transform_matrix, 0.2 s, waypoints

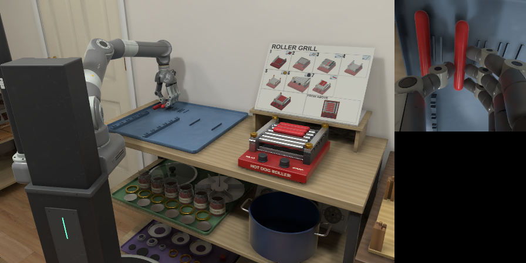R 765 -79 49, 0 -1 -100, -33 -94 1, 14, tips 0 -20 176, 30 17 178, 0 17 178, -30 17 178. Base. Camera -938 -619 620, 90 20 -39, 20 -98 -5
matrix: 0.944 -0.331 -0.001 0.765 -0.331 -0.944 -0.007 -0.079 0.001 0.007 -1.000 0.049; gripper: 0.014; thumb: 0.000 -0.020 0.176; index: 0.030 0.017 0.178; middle: 0.000 0.017 0.178; ring: -0.030 0.017 0.178
base: 0.000 0.000 0.000

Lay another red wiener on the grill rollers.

matrix: 0.973 -0.231 0.000 0.731 -0.230 -0.973 -0.024 -0.121 0.006 0.024 -1.000 0.064; gripper: 0.000; thumb: 0.000 -0.012 0.173; index: 0.030 0.013 0.177; middle: 0.000 0.014 0.177; ring: -0.030 0.013 0.176
